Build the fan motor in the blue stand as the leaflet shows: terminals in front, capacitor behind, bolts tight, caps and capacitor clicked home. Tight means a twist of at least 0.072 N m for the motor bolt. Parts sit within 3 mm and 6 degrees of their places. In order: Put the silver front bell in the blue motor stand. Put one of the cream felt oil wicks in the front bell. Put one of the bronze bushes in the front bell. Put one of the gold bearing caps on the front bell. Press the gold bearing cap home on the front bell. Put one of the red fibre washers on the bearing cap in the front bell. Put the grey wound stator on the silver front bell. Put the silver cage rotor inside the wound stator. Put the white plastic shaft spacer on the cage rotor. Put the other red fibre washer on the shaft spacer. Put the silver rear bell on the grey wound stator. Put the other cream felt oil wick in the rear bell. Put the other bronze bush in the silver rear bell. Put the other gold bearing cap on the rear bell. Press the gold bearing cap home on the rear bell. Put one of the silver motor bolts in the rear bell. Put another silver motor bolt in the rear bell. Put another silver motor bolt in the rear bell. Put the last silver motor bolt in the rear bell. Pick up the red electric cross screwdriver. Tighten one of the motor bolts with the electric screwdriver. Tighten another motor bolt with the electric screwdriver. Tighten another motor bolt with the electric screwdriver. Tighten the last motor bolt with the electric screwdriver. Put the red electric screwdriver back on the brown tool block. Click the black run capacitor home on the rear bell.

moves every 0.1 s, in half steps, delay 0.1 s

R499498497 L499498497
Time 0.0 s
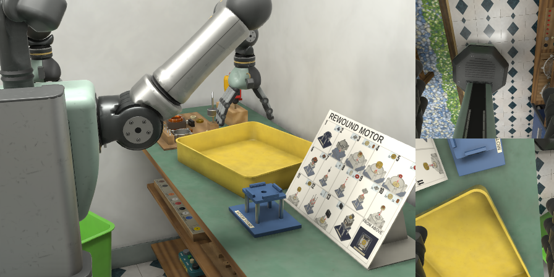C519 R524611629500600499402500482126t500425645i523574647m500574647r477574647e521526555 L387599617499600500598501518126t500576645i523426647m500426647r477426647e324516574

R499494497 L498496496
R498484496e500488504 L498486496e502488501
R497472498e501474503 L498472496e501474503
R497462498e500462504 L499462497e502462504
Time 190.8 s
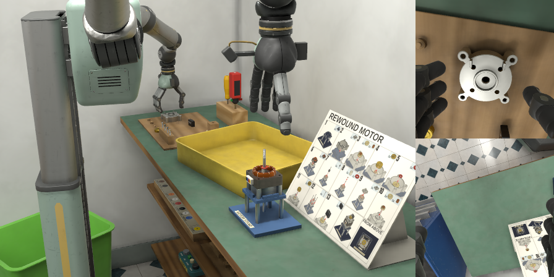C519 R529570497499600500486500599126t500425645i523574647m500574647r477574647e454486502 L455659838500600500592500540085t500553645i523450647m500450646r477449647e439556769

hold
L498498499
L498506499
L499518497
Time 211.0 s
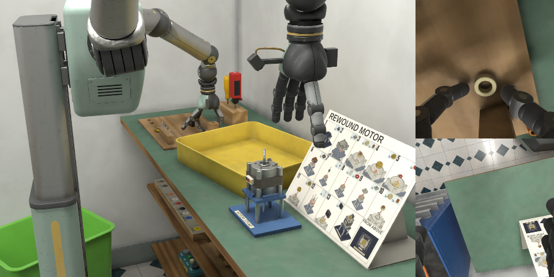C519 R539570480499600500480500598126t500425645i523574647m500574647r477574647e464485480 L497670787500600500600500492034t500527645i523399630m500475646r477397629e454556741

hold
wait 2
Lt500497500m500503500
Lt500495500m500505500
hold
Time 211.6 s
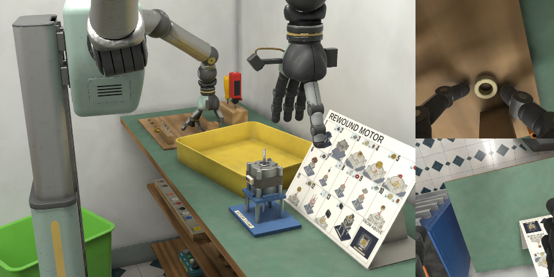C519 R539570480499600500480500598126t500425645i523574647m500574647r477574647e464485480 L497670787500600500600500492031t500525645i523399630m500477646r477397629e454556741

Lt500495500m500505500
Lt500495500m500505500
Lt500495500
L498500499t500495500m500505500
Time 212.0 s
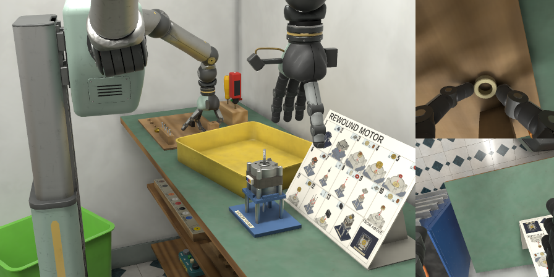C519 R539570480499600500480500598126t500425645i523574647m500574647r477574647e464485480 L497670787500600500600500492022t500521645i523399630m500481647r477397629e454556741

Lt500498499i500499499m500503499r500501501
Lt500496498i500502501m500508497r500505504
Li500504504r500506505
L498490499t500495499i500505504m500508498r500506505
L498470499i500504503r500506505
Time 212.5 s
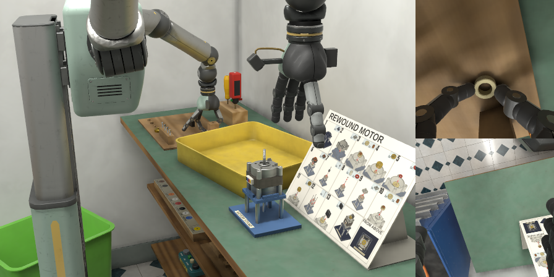C519 R539570480499600500480500598126t500425645i523574647m500574647r477574647e464485480 L497670787500600500600500492019t500520644i523403634m500482646r477402633e453556741

L499444497r500506505
L500418493i500504503r500507505
L501406482
L503404472t500495498i500504503
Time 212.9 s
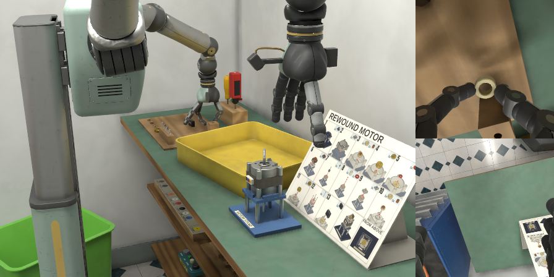C519 R539570480499600500480500598126t500425645i523574647m500574647r477574647e464485480 L498657786500600500600500492019t500519645i523407637m500483646r477409638e446547744

L506410457i500502501r500503502
L512420444
L515438432
L518452418i500502501
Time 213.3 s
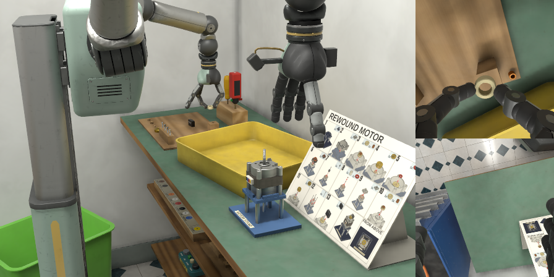C519 R539570480499600500480500598126t500425645i523574647m500574647r477574647e464485480 L500639777500600501600500492018t500519645i523410639m500483646r477412640e437542746

L522464404i500504502
L523478393
L526490385i500504502e513490498
L527494379e528488496
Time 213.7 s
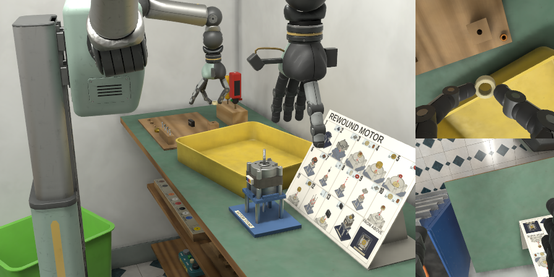C519 R539570480499600500480500598126t500425645i523574647m500574647r477574647e464485480 L505632755500600501600500492018t500519645i523414641m500483646r477413641e436540746

L529494376e535486495
L525494378
L524490377
L524490377e562486485
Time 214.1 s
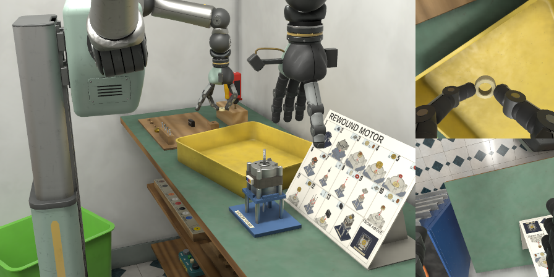C519 R539570480499600500480500598126t500425645i523574647m500574647r477574647e464485481 L511631728500600501600500492018t500519645i523415642m500483646r477413641e445538744

L524488377e573474478
L524488377e579474472
L522486376e584466464
L522484376e591462452
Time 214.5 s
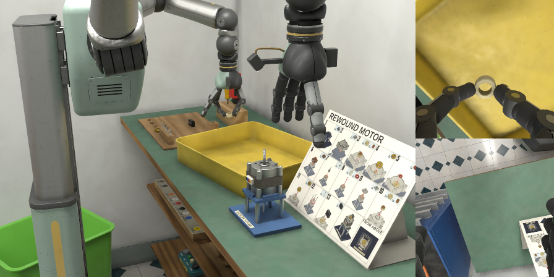C519 R539570480499600500480500598126t500425645i523574647m500574647r477574647e464485480 L516629705500600501600500492018t500519645i523415642m500483646r477413641e457534740

L520482375
L519482377500500500500
L520482375e592470426
L520482375e587458415
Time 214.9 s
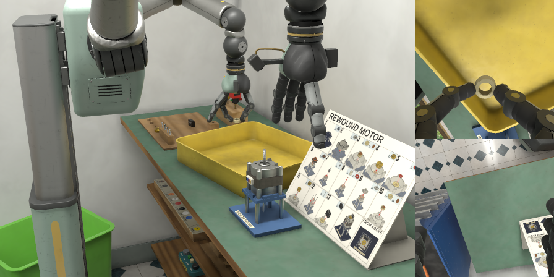C519 R539570480499600500480500598126t500425645i523574647m500574647r477574647e464485480 L521625675500600501600500492018t500519645i523415642m500483646r477413641e481525725

L520480379e578472414
L520480379e573486411
L520482379e567490405
L518482378
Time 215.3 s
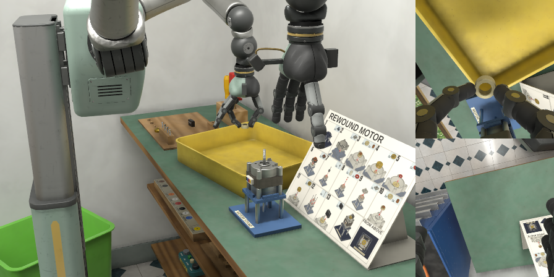C519 R539570480499600500480500598126t500425645i523574647m500574647r477574647e464485480 L526622648500600502600500492018t500519645i523415642m500483646r477413641e497520705

L519480377497500501500
L519480377e543478384
L517482385e530470386
L517482389
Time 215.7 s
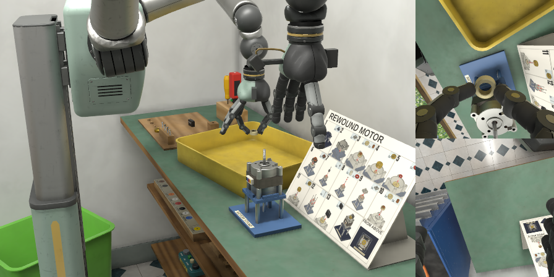C519 R539570480499600500480500598126t500425645i523574647m500574647r477574647e464485480 L531618621500600501600500492018t500519645i523415642m500483646r477413641e507516681

L513484403
L510486424
L507490448
L504494470
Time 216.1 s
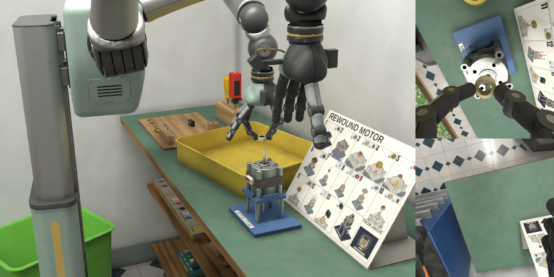C519 R539571480499600500480500598126t500425645i523574647m500574647r477574647e464485480 L534615602500600501600500492018t500519645i523415642m500483646r477413641e509516665

L499496486
hold
L497498501
hold
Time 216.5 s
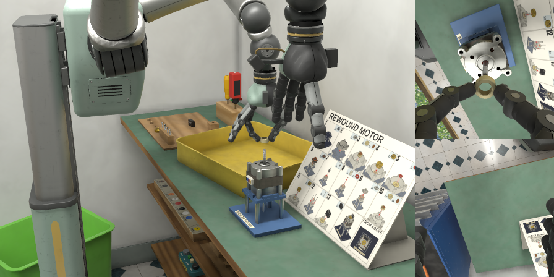C519 R539570480499600500480500598126t500425645i523574647m500574647r477574647e464485480 L535615599500600501600500492018t500519645i523415642m500483646r477413641e510516663

hold
hold
hold
L495500504
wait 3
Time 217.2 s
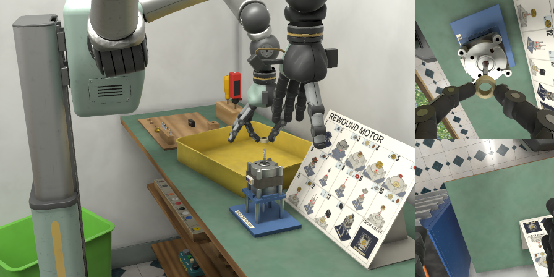C519 R539570480499600500480500598126t500425645i523574647m500574647r477574647e464485480 L534615599500600501600500492018t500519645i523415642m500483646r477413641e510516663

L498506503
L498514503
L498522503
L500528504
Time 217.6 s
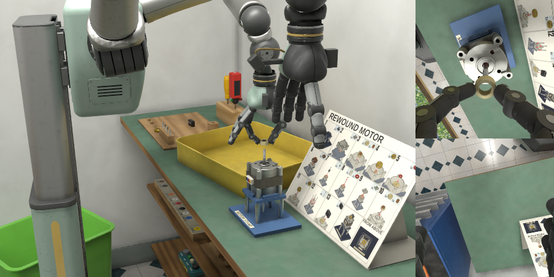C519 R539570480499600500480500598126t500425645i523574647m500574647r477574647e464485480 L534618599500600501600500492018t500519645i523415642m500483646r477413641e510518663

L500530504
L498532503
L497530501
L497530501
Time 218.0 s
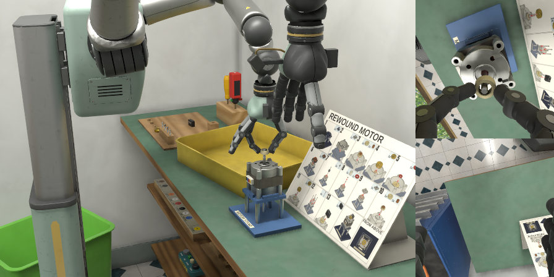C519 R539570480499600500480500598126t500425645i523574647m500574647r477574647e464485480 L535625599500600501600500492018t500519645i523415642m500483646r477413641e511523663

L496524502
L496518502
L499514502500500500500
L499508502
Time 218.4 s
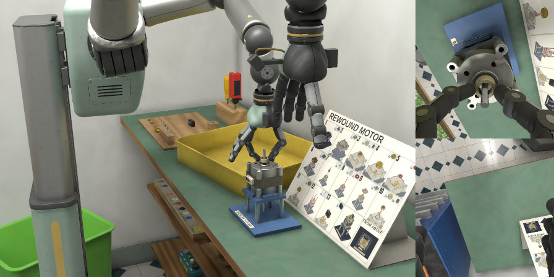C519 R539570480499600500480500598126t500425645i523574647m500574647r477574647e464485480 L535630599500600501600500492018t500519645i523415642m500483646r477413641e512526662

hold
L496500502
hold
hold
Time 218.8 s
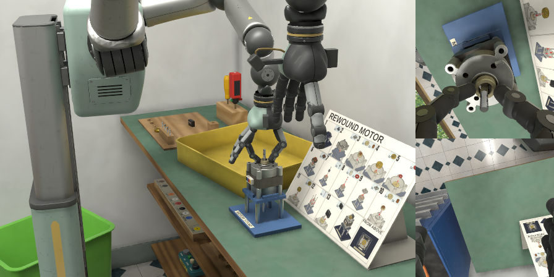C519 R539570480499600500480500598126t500425645i523574647m500574647r477574647e464485480 L535630600500600501600500492018t500519645i523415642m500483646r477413641e512526662

Lt500497499m500505498
Lt500499500m500502500
Lt500501500m500499500
hold
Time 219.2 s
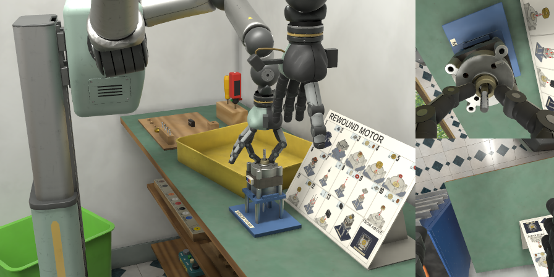C519 R539570480499600500480500598126t500425645i523574647m500574647r477574647e464485480 L535630600500600501600500492020t500520645i523415642m500483646r477413641e512526662

Lt500501500m500499500
L497498501m500499500
Lt500503500m500497500
Lt500504500m500496500
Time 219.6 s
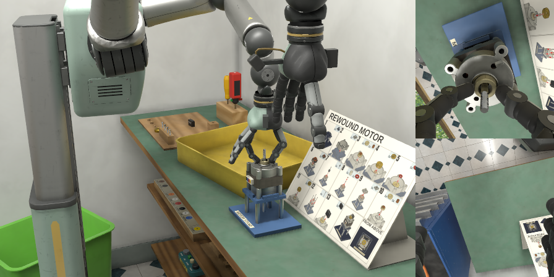C519 R539570480499600500480500598126t500425645i523574647m500574647r477574647e464485480 L535630600500600501600500492023t500521645i523415642m500480647r477413641e512526662

Lt500503500i500499499r500499499
Li500491495r500493495
hold
hold
